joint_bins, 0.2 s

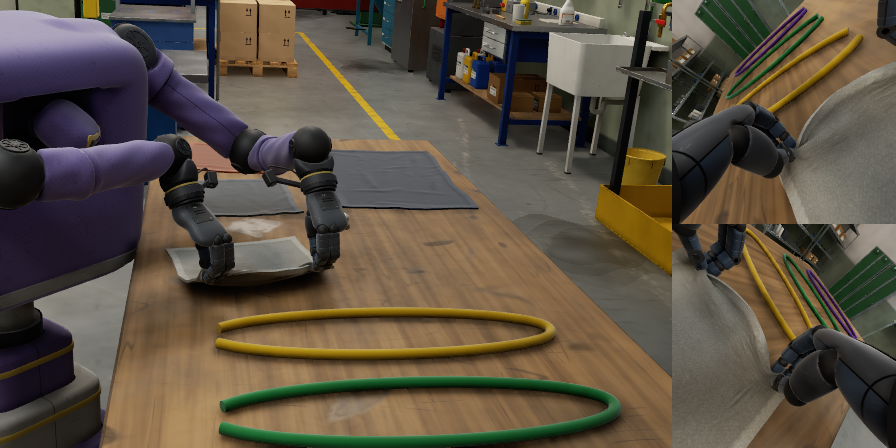R joints 80 -5 -94 88 -140 96 -76, 457 90 46, -2 -1 -100, 98 -18 -2, 0, tips 18 32 104, 26 47 106, 7 47 106. L joints 41 39 -30 99 49 -74 3, 551 259 46, -2 1 -100, -88 47 2, 0, tips 19 -37 103, 26 -50 107, 7 -50 107. Torso joints 360. Camera 1350 -832 592, -54 77 -33, 80 59 6

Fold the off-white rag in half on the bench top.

130 130 129 126 130 126 125 0 128 128 128 128 128 128 128 127 128 133 124 126 123 127 127 127 0 128 128 128 128 129 127 128 128 128 128
